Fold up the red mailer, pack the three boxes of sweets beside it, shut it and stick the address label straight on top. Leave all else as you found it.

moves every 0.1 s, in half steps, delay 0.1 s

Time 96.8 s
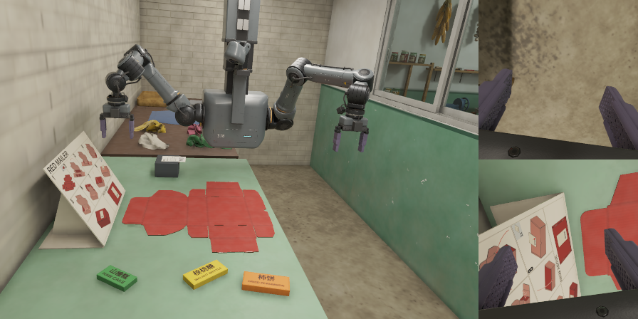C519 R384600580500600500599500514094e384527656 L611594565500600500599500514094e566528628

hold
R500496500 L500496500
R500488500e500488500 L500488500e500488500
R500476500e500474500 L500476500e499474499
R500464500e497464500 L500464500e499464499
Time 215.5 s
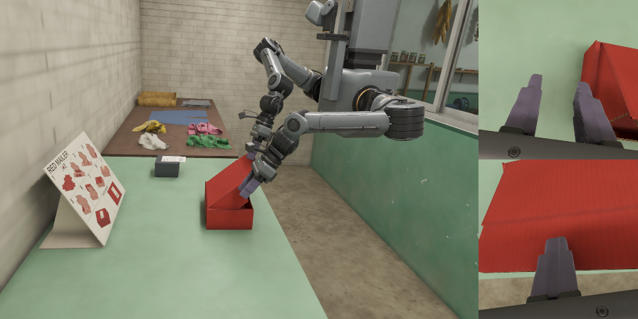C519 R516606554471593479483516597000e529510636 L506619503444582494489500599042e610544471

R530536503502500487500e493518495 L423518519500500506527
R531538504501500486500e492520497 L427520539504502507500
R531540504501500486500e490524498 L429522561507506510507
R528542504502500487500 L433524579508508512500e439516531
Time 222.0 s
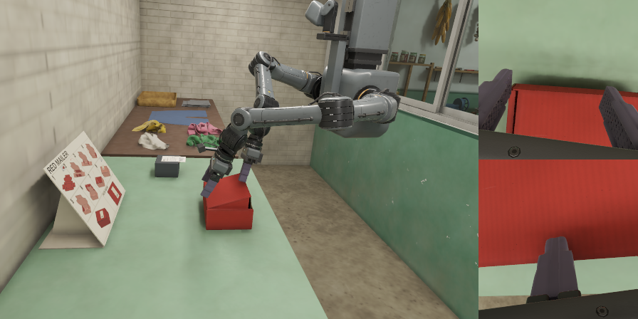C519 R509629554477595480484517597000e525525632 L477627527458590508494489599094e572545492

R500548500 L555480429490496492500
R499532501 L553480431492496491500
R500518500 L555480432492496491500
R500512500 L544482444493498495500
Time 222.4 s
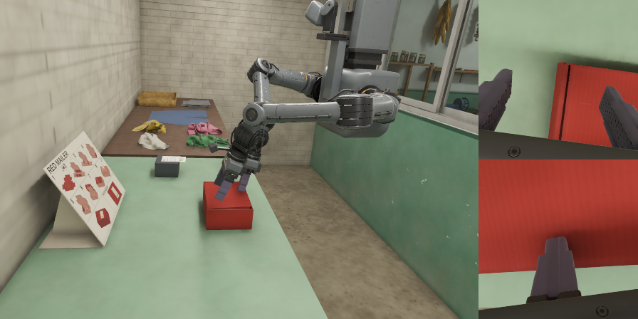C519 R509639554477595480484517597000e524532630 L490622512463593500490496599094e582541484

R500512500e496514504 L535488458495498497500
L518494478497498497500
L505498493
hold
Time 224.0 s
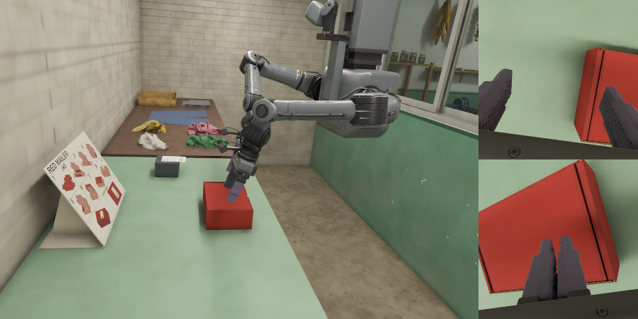C519 R495627576463585463500540591008e515525660 L498619502466594496488500599094e589540480

R441500590470526511500e497542637
R441500590470526511504e509558645
R441498590468524510500e523572646
R441498590471524510500e538570635
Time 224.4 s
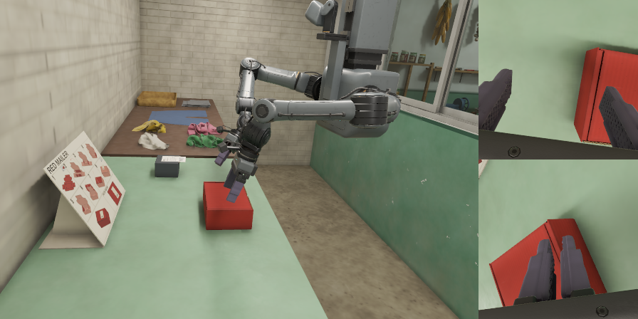C519 R482627596449572453514561578012e514534690 L498619502466594496488500599094e589539480

R440498594471526510500e547566622
R441496593470526511504e554558608
R440496594470526511500e555544585
R441498593468524510500e552538569
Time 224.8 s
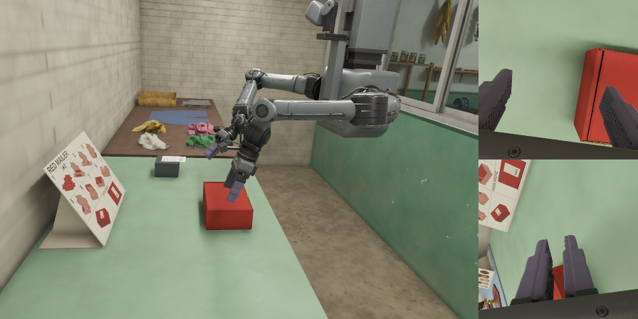C519 R469626616435557450522578559016e524548717 L498619503466594496488500599094e589539480

R441496593468524512500
R443498595470526511505
R443496595470526511500
R441496596470526511500
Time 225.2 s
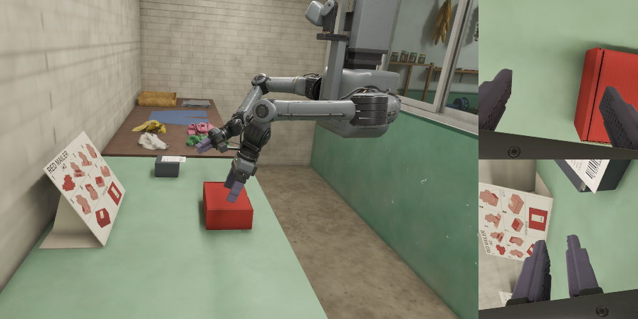C519 R456625637421540453525590534021e534555730 L498619502466594496488500599094e589540480

R444498596470524511500e518518514
R447498591471524510503e507512505
R456498574475520509500e503514500
R467498553481514506500e503514500
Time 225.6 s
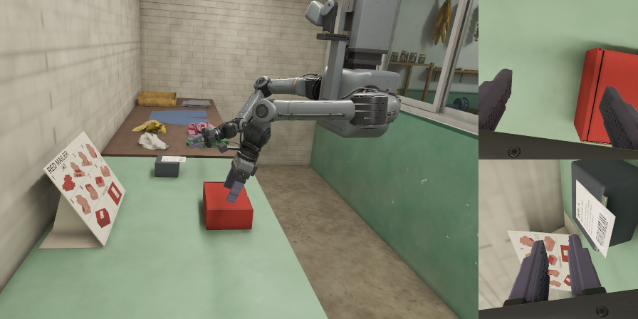C519 R444625658411524461522597509024e538559734 L498619502466594496488500599094e589539480

R483500529491508502500e504508502
hold
R499500501
hold
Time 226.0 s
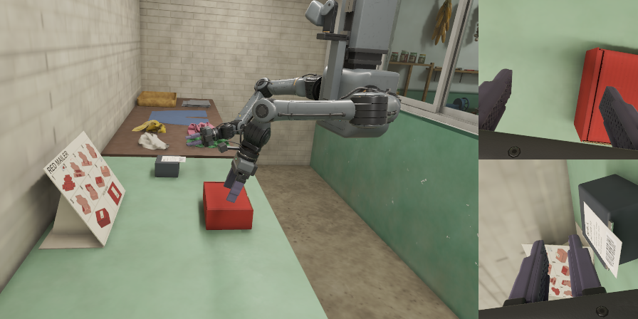C519 R441624663409520464521598502024e539561734 L498619502466594496488500599094e589539480

hold
hold
R509516489500500506500
R515536478498500510500
R524556467496500514500
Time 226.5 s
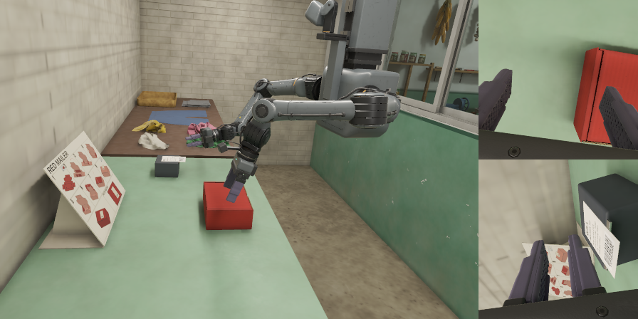C519 R442627662408518464518598502024e538562733 L497619503466594496488500599094e589539480

R526562463498500518500e480576451
R525562462499500517500
R516552467498500515500
R494532473
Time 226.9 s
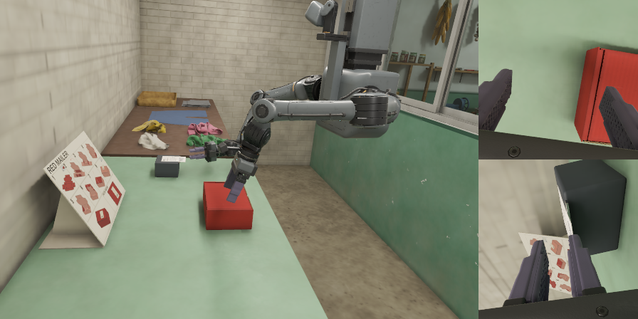C519 R447639654407506464507600501024e534577723 L498619502466594496488500599094e589540480

R476518476500500503500
R467506481
R470504484
R472502490
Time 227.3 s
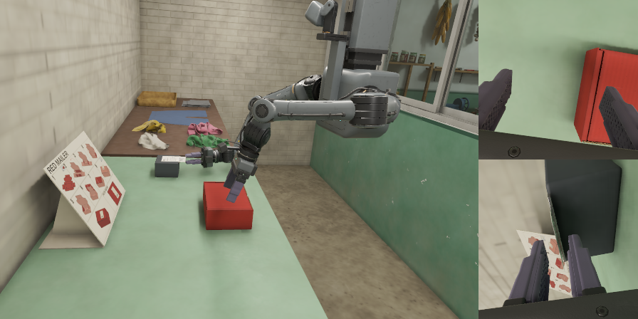C519 R442643649407503464503600500024e532584715 L498619502466594496488500599094e589540480

R474500491
R485500495
hold
hold
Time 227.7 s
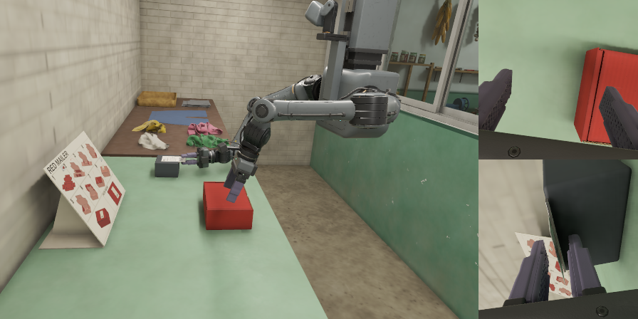C519 R437643647407503464504600500024e530584712 L498619502466594496488500599094e589540480

R500498500500500500476
hold
R500500500
hold
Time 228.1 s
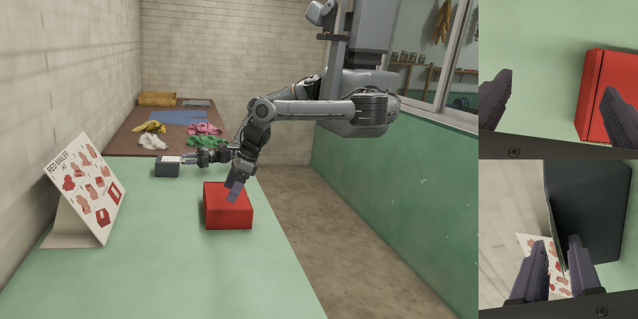C519 R437643647407504464504600500024e530584712 L498619502466594496488500599094e589540480

hold
hold
hold
hold
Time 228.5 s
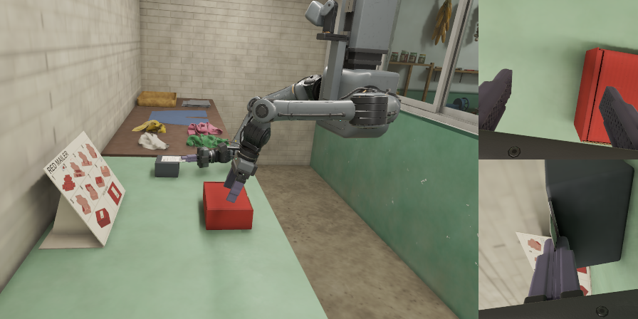C519 R437643647407503464503600500000e530584712 L498619502466594496488500599094e589540480

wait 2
R507490502 L498502504500500497496
R515476505 L497504508500500494492
R522466510 L497506511500500494500
R521460511e504468529 L497506508500500494488e484492512
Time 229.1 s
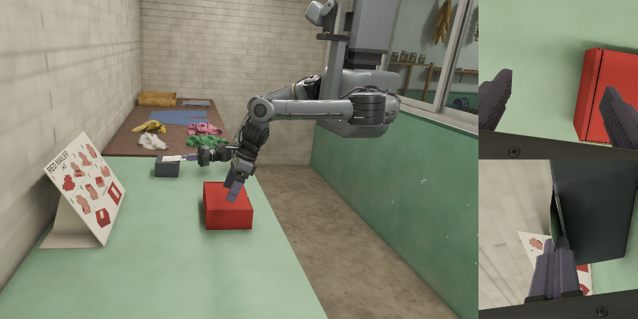C519 R439640648407503464504600500000e531582715 L497620503468595496488500599094e587539481

R525448510 L495504510500500494500
R529438511 L495502510502500496494
R529444511 L498506510502500496500
R525454504 L495506510500500494495
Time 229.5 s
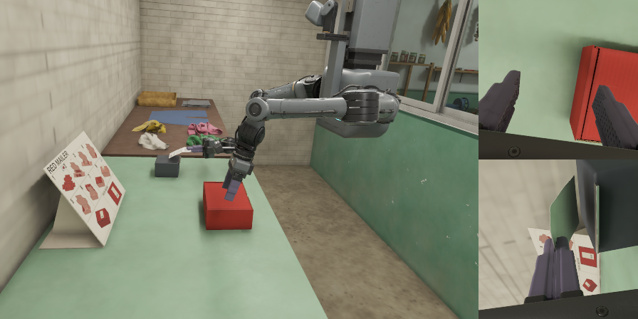C519 R445629650407504464504600500000e533574723 L496621505471596497488500599078e584538484

R524472484 L494504511500500494500
R526490460 L495504510500498494495
R538500434e479518468 L497506508500500494500
R544500420e474524456 L495506510500500494495
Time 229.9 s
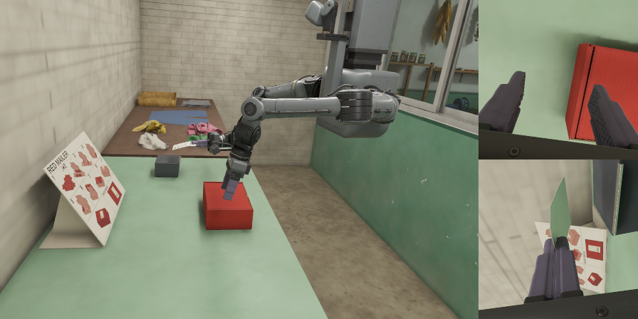C519 R451623647407504464504600500000e535572726 L495622508475597497488500599068e580539486

R549500411e474532448 L495506512500500494500
R550502409e478540442 L495504512500500494496
R552502408 L497506511500500492500
R552500408500498500500e496560442 L495506510502498493495
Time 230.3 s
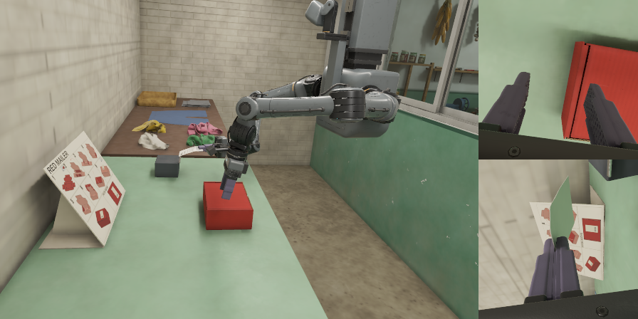C519 R461623628407504463504600500000e530579715 L494623510480598498488500599059e576538489

R550500409e513574445 L494506511500500494500
R550502409e524584443 L497506511500500494495
R550500409e535588437 L497504511500500494500
R550500409e542586433 L497504511500500494495e482492519
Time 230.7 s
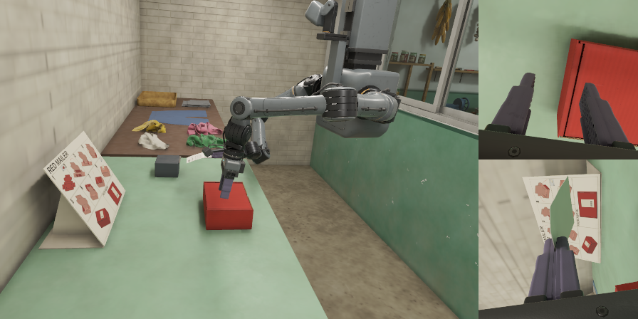C519 R472623608407504463504600500000e531594703 L493624513485599498487500599049e572539493

R552500411e551582428 L495506512500500494500e480488523
R552500411500498503500e561578424 L494504511500500494496e482490522
R552500408e568574420 L495504510502500493500
R552500408e575566416 L495504510502498493496
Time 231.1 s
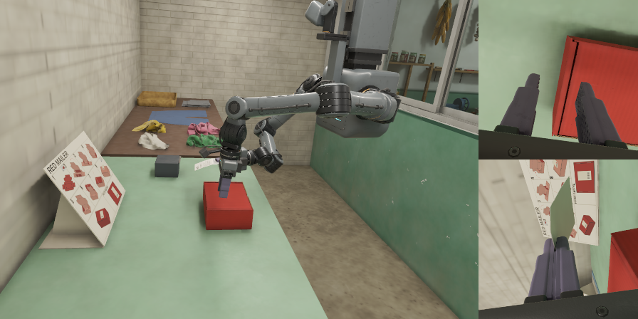C519 R484623588407503462503600501000e543612687 L492625515489599499487500599040e568537497

R552500411e577554412 L495506510500498494500
R552500411e566536411 L497504511499500496496
R550500409e563526411 L498506510500500494500
R549500413e556514415 L495504510502500496496
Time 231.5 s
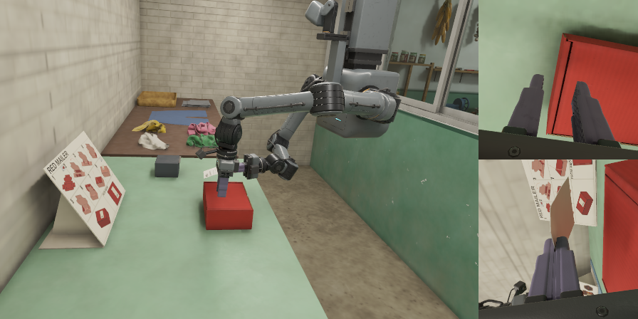C519 R495623568408503462503600501000e558624668 L491626517494600499487500599032e564538501

R541510431 L495506510502500496500
R528518451500498500500 L495504510500500494496e486496521
R514532474 L497504511500500494500e483492526
R505540490 L495502510500500494500e488500519
